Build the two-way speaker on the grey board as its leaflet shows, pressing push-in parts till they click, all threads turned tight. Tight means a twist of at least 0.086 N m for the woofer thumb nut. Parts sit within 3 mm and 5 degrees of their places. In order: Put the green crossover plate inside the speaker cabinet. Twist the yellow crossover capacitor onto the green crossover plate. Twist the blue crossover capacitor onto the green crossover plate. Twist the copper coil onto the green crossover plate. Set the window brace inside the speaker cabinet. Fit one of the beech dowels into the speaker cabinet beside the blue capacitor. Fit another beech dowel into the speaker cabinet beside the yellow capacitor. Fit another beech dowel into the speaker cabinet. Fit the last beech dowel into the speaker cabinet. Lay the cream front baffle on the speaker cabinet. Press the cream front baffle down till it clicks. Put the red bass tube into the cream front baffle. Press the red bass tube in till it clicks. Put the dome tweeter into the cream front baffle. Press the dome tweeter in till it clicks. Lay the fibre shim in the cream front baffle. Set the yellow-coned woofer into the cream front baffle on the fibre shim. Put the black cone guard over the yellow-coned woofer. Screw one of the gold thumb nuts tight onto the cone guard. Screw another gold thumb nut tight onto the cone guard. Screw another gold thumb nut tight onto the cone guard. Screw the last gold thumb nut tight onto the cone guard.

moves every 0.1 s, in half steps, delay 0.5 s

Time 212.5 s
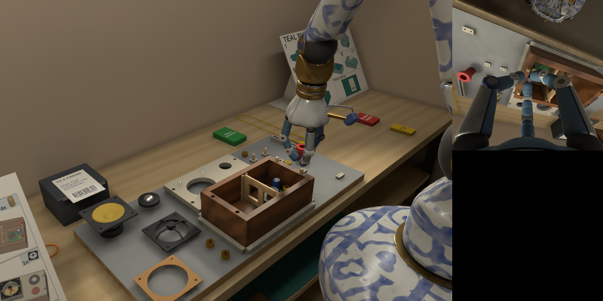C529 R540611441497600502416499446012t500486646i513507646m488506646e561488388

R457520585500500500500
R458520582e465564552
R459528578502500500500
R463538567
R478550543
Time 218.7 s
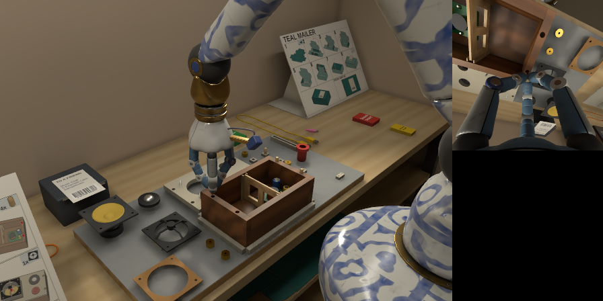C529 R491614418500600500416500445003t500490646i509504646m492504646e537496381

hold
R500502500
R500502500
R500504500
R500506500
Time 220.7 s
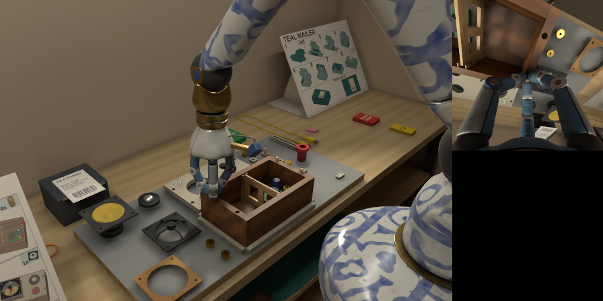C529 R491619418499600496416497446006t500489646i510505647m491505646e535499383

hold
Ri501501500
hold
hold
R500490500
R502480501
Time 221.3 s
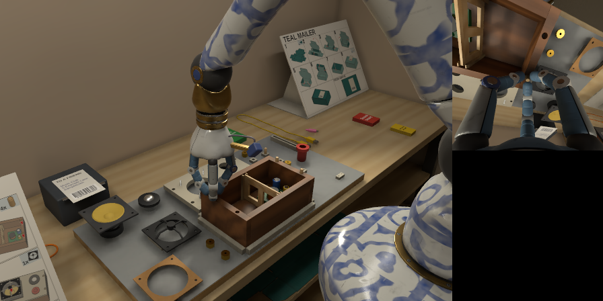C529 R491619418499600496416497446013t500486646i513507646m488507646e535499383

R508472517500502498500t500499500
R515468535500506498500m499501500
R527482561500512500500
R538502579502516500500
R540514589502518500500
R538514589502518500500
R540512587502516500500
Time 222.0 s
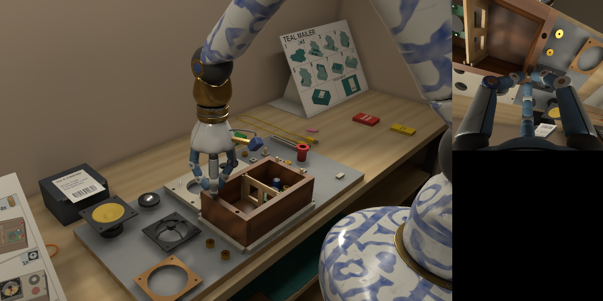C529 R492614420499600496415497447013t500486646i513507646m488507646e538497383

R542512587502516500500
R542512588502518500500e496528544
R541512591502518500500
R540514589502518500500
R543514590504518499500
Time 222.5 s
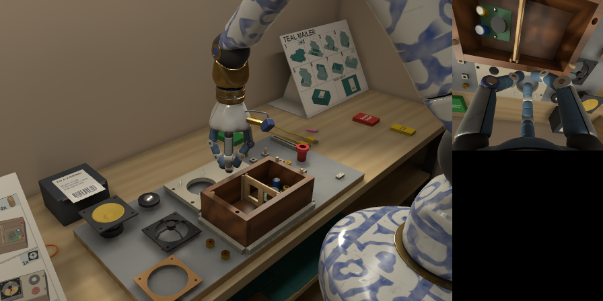C529 R501615440499600497409498459014t500485646i513507646m487508646e539500392

R540512589504518499500
R539512585502516500500
R540512587502516500500
R539516585502518500500
R530528565502514501500
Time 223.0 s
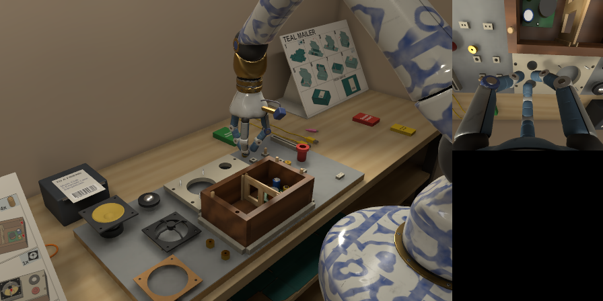C529 R514619467500600498403499476014t500485646i513507646m487508646e539510409

R518538541504508501500
R509536518
R503528505
R500514500500500500500
hold
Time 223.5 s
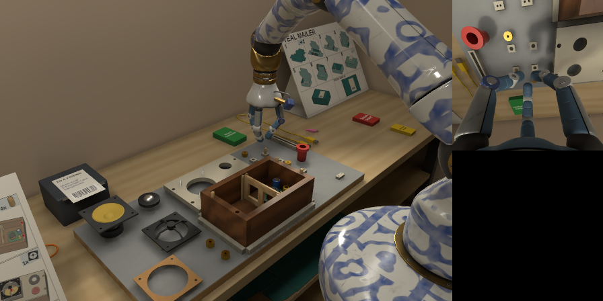C529 R524622489500600498400500491014t500485646i513507646m487508646e542521420

hold
hold
R500510500
R500520498
R498524499
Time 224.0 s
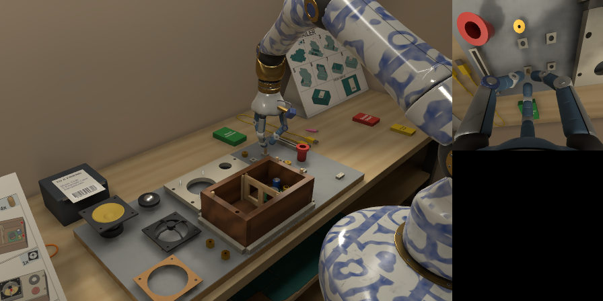C529 R527630495500600499400500494014t500485646i513507646m487508646e543528425

R498520500
R500510500
hold
hold
R500500500t500502500i498499500m501499500
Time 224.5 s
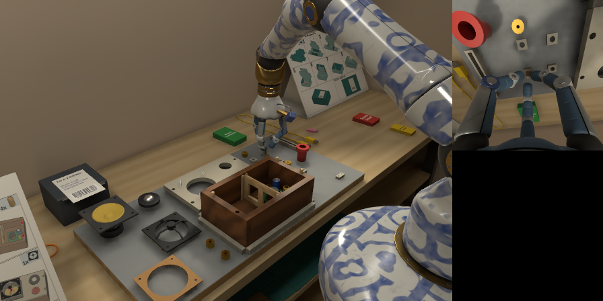C529 R527633494500600500400500494014t500485646i513507646m487508646e543530426

Rt500504500i496498500m503498500
Ri496498500
Rt500504500i496498500m503498500
Rt500504500i496498500m503498500
Rt500504500i495497500m504498500
Rt500501499i497499498m502499499
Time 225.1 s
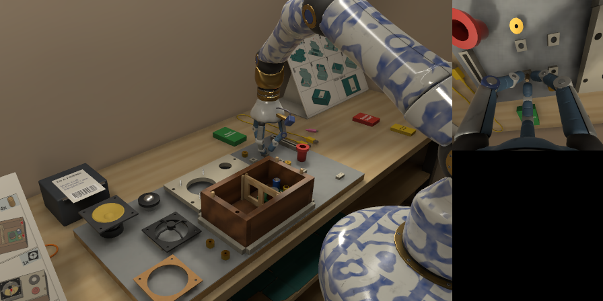C529 R527635494500600500400500494013t500486646i512507647m487508646e543531427

Rt500504497i493496495m506497496
Rt500507496i490494493m509495494
hold
Ri491495495
hold
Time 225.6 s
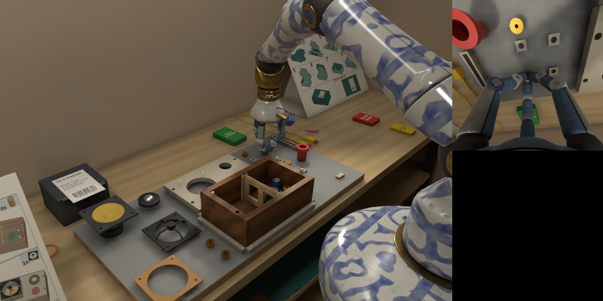C529 R527635494500600500400500494005t500490647i508505648m490506647e543531426

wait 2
R500492500
R500480500
R500454500e496476484
R500428498
R496414484
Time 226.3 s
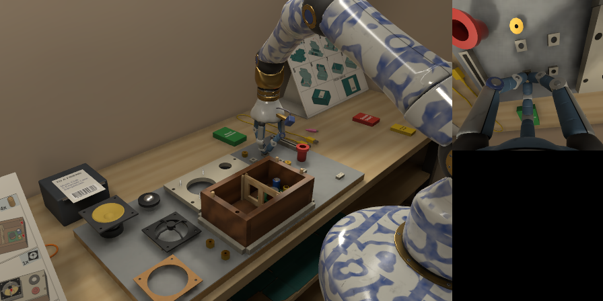C529 R527635494500600500400500494003t500491646i508504646m491505646e543531427

R492416467
R485440438
R479470413
R475488399
R475496397
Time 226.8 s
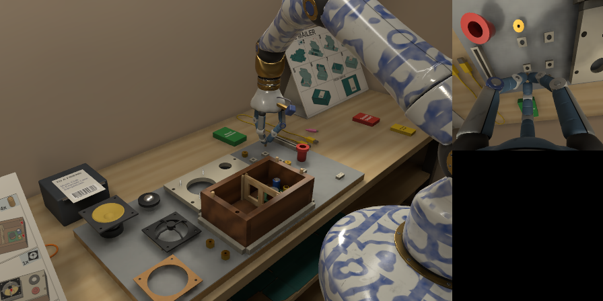C529 R526623494500600500400500494003t500491646i508504646m491505646e543523422

R475496397
R475496397
R475496399
R473496398
R473496398e499472436
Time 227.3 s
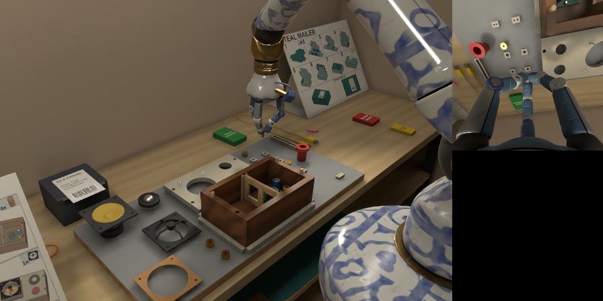C529 R522612476500600500400500494003t500491646i508504646m491505646e542508409

R475496397
R475498397
R475498399
R474496401
R476496403
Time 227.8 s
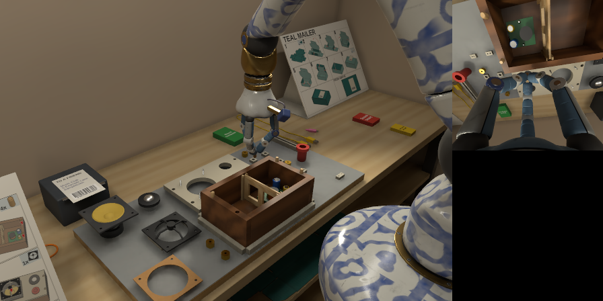C529 R514611445500600500400500494003t500491646i508504646m491505646e543495388

R479498416
R483504432
R490514459
R496522484
R500516500m507495496
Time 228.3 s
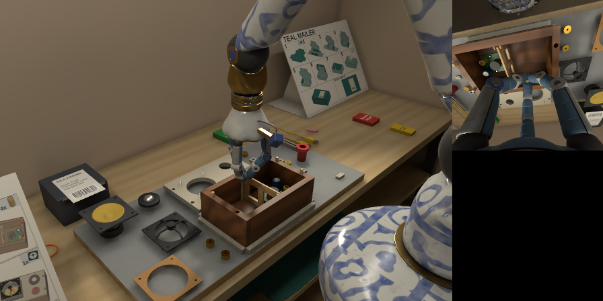C529 R506611417500600500400500494003t500491646i508504646m491505646e546490374

R500504502500500500500
hold
hold
hold
R500504500500500502500
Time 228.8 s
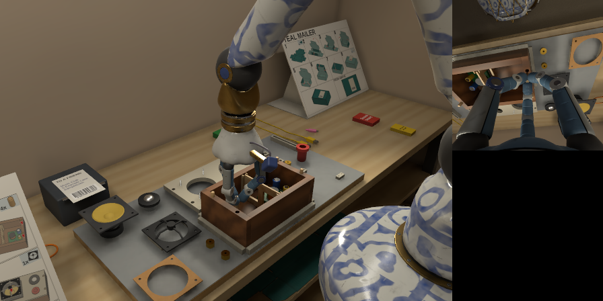C529 R503613404500600500400500494003t500491646i508504646m491505646e544490370

R502506500501500504500
R502506500501500504500
R500504500
R500504500
R500504500
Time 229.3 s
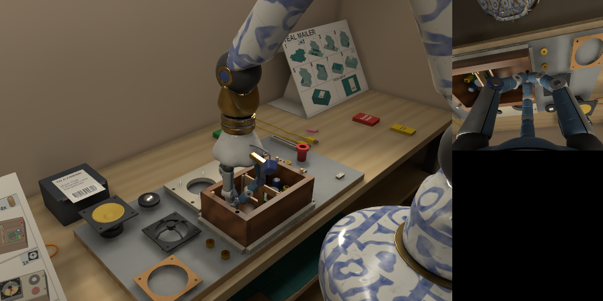C529 R503614405500600500400500494003t500491646i508504646m491505646e544490371

hold
R500502500
R500504500
R500504500
R500506500
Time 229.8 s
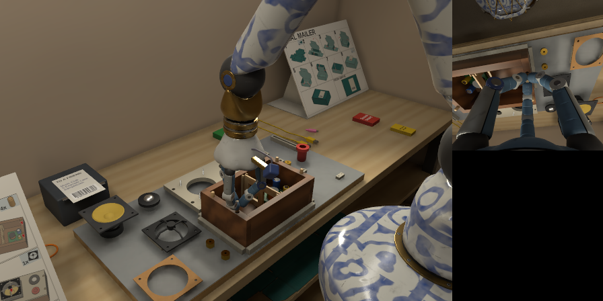C529 R503616405498600501400498494003t500491646i508504646m491505646e544490371

R500508500
R500510500
R500508500
R500504500
hold
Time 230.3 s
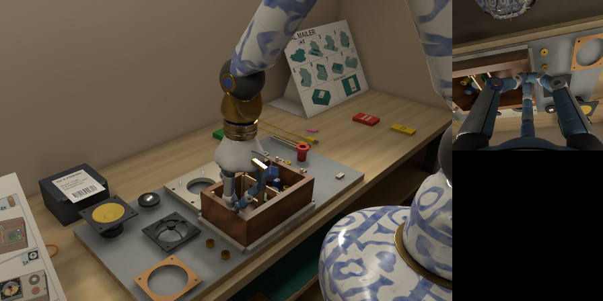C529 R503617404498600501400498494003t500491646i508504646m491505646e543490371

hold
Rt500503498i496497498m504497498
Rt500500499i499500500m501500500
Rt500499500i501501500m499500500
Rt500499500i501501500m498501500
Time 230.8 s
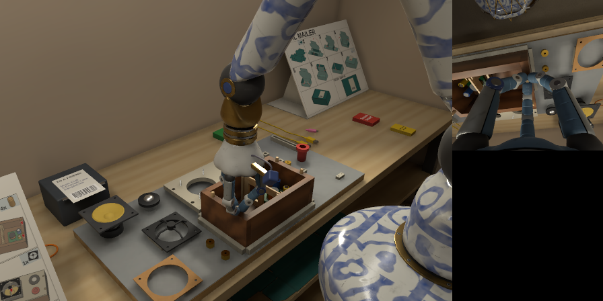C529 R503619404498600501400498494003t500491646i508504646m491505646e542491372

Rt500498500i502501499
Rt500497500i502501500m498502500
Ri502501500m498501500
Rt500498500i503502500m499501500
Rt500498500
Rm499500500
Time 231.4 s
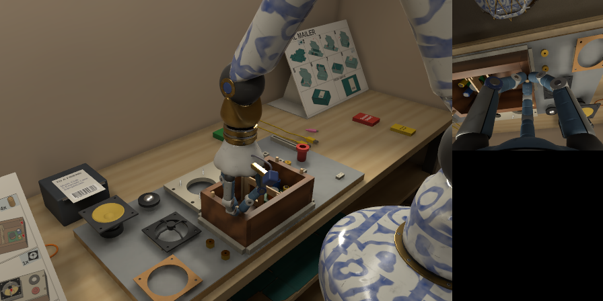C529 R503619404498600501400498494007t500489646i509505647m489506646e542491372

hold
hold
R500492500m500501500
R500482502t500499500i502501500m499501500
R498468515500496500500
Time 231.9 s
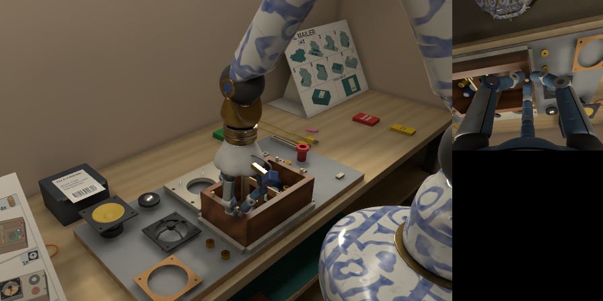C529 R503619404498600501400498494013t500486646i512507646m487507646e542491372

R493462529500494500500t500497500i503502500m497502500
R487476547500490500500t500497500i503502500
R482492562500488498500t500497500m497502500
R482502568500486498500t500496500i504502500m496502500
R482502568500484500500
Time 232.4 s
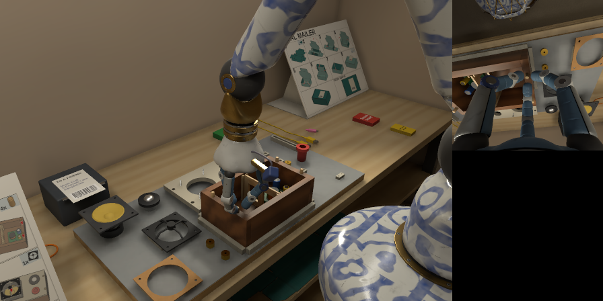C529 R503616405498600501400498494016t500484646i514508646m486508646e543490372

R482500568500486500500t500495500i504502500m495503500e475524531
R482502568502486500500m497502500
R481502566502486500500t500495500i505503500m495503500
R482500568500486500500i503502500m497502500
R482502568500486502500t500495500i505503500m495503500
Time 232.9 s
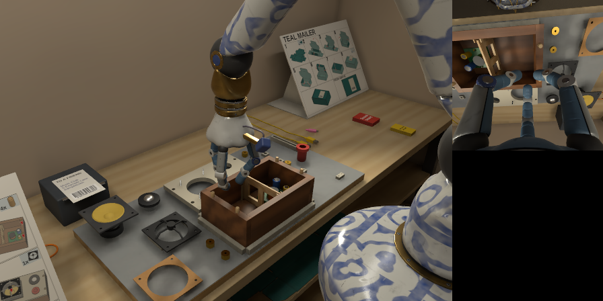C529 R499612422499600500402499481026t500479646i518511646m482510646e541493379

R482502568502484501500m497502500
R482500568502484500500t500494500i505503500m495503500
R482502568500486500500t500497500i503502500m497501500
R481504566500488500500t500495500i505503500m495503500
R484508562502488500500i503502500m497502500
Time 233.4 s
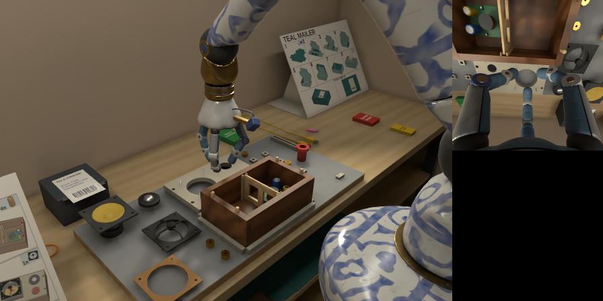C529 R494612439499600499405499469038t500473646i523513646m477513646e536500387

R487518548502488501500t500494500i505503500m495503500
R491532537500492502500t500497500i503501500m497501500
R494546524500496500500t500495500i505503500m495503500
R497554511i503502500m497502500
R499554504502498501500t500495500i504503500m496503500
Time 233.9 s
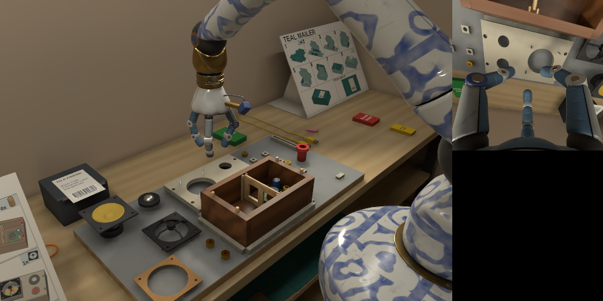C529 R489613459500600500410500456053t500466646i530517646m470517646e531512402

R500548502t500497500
R500534500t500497500i503502500m497502500
R500522498i502501500e490512500
R501512498
hold
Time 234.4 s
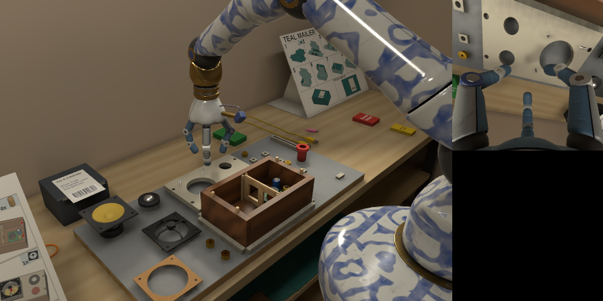C529 R487624465500600500412500452064t500460646i534520646m465520646e528520408

hold
R500498500
hold
hold
R500510500
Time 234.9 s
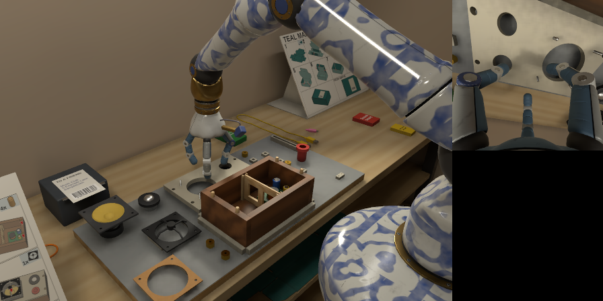C529 R487631465500600500413500451071t500457646i537522646m462522646e526524409

R500520500
R500524500
R500520500
R500512500
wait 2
Rt500504500i496497500m504497500
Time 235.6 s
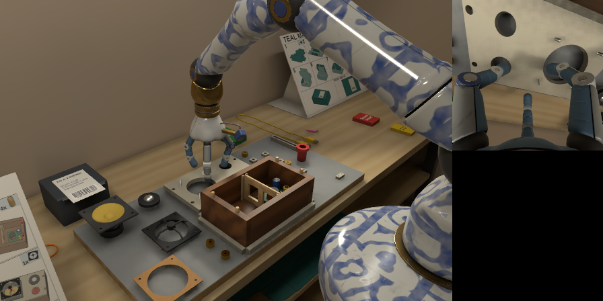C529 R487635465500600500413500451071t500457646i537522646m462522646e526526410

hold
Rt500504500
Rt500499500i496498500m504498500
Rt500499500i496498500m504498500
Ri496498500m500501500
Ri496498500m499501500
Rt500505500i495497499m506497499
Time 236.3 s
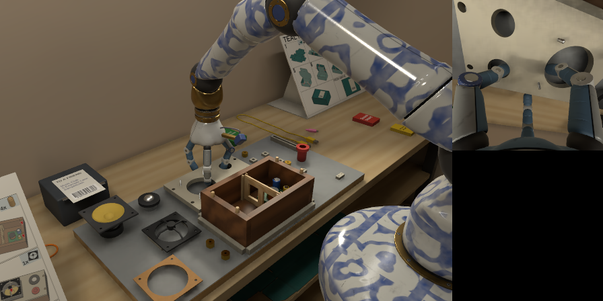C529 R487636465500600500413500451066t500459646i535520646m465520646e526527410

Rt500514498i485491495m518490495
Rt500521494i475485489m527484489
Rt500522493i473484487m528484488
hold
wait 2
R500488500m527486489
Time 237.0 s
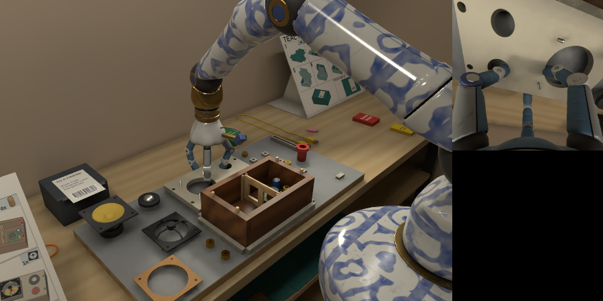C529 R487636465500600500413500451058t500461647i530518646m468518646e526527410

R500472500
R500446500
R500420500498500499500
R501404498
R504402493
R512414472500500500500
R521428452
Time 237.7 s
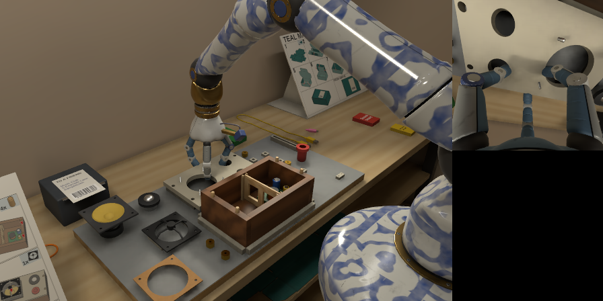C529 R487632465500600500413500451057t500462646i530518646m469518646e526525410

R530456431e525440444
R538482419
R538500412
R537510417
R529526435
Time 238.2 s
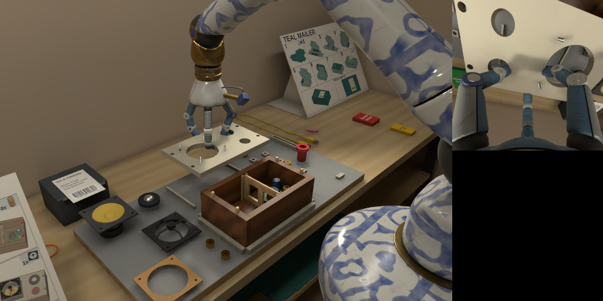C529 R489609461499600500413500451057t500462646i530518646m469518646e532512403

R521538458
R510536481
R502528493
R500514498
hold
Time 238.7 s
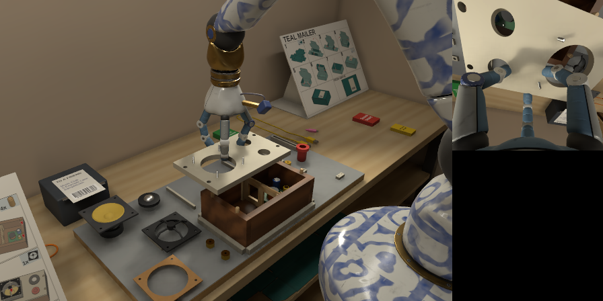C529 R499607439499600501413500451057t500462646i530517646m469518646e540497389

hold
hold
R509498502
R517498504
R524498504
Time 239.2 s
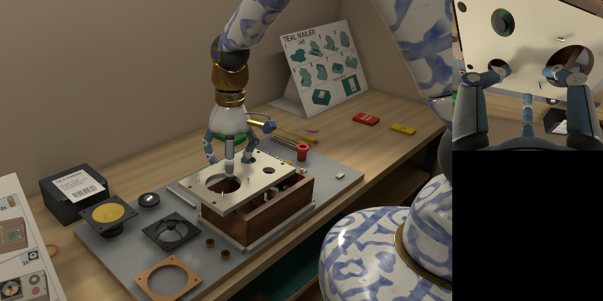C529 R500614435500600500413500451057t500462646i530517646m469518646e539498388

R526500506
R528500505498502499500
R528500505
R526498506
R524498504
R515502502
